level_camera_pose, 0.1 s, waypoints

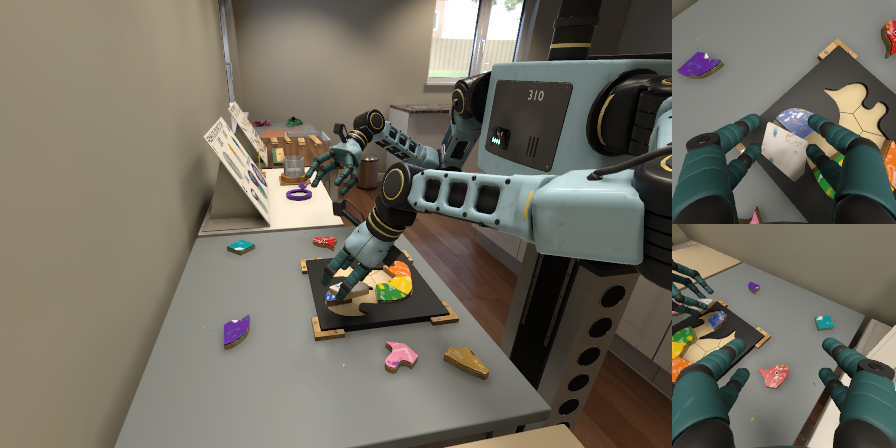R -23 262 848, -52 57 -63, -77 0 64, 79, tips 19 -48 131, 19 48 131, -19 48 131, -19 -48 131. L 17 347 534, -42 87 26, 54 1 84, 48, tips 19 32 131, 19 -32 131, -19 -33 131, -19 33 131. Base. Camera 422, 0 41 91, 100 -1 0
R494565462448557437423500564079t500500500i500500500m500500500r500500500 L504587383458587526554501584048t500500500i500500500m500500500r500500500 B500500500

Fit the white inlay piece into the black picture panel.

Rr500499500 L512587395484587547592495539048m500507499r500494499
